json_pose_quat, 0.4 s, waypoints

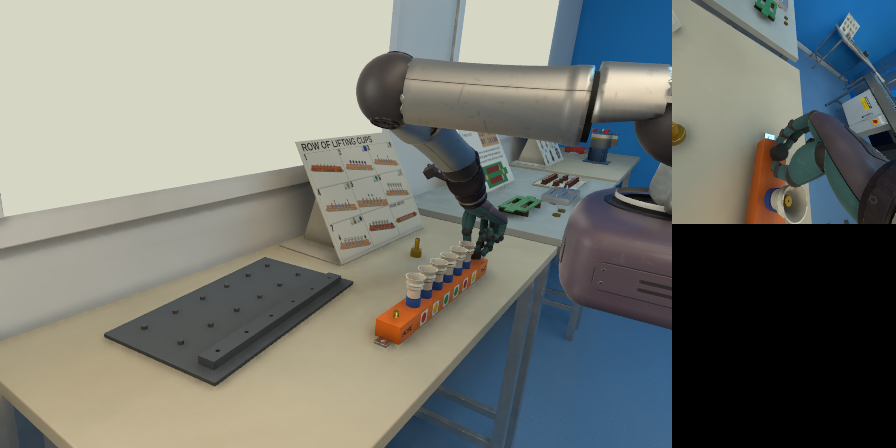R 380 -381 57, 0 1 -100, -37 -93 -1, 26, tips 15 26 124, 24 67 126, 6 67 126, -10 40 66, -22 39 59. Base. Camera 96 671 418, 51 -81 -29, -84 -55 6
{"arm": {"position": [0.380, -0.381, 0.057], "rotation": [0.004, -0.982, 0.191, -0.001], "gripper": 0.026, "thumb": [0.015, 0.026, 0.124], "index": [0.024, 0.067, 0.126], "middle": [0.006, 0.067, 0.126], "ring": [-0.010, 0.040, 0.066], "little": [-0.022, 0.039, 0.059]}, "base": [0.000, 0.000, 0.000]}

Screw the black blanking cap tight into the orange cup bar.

{"arm": {"position": [0.381, -0.381, 0.057], "rotation": [0.001, -0.960, 0.279, 0.001], "gripper": 0.021, "thumb": [0.015, 0.032, 0.124], "index": [0.024, 0.065, 0.125], "middle": [0.006, 0.065, 0.125], "little": [-0.021, 0.039, 0.059]}}
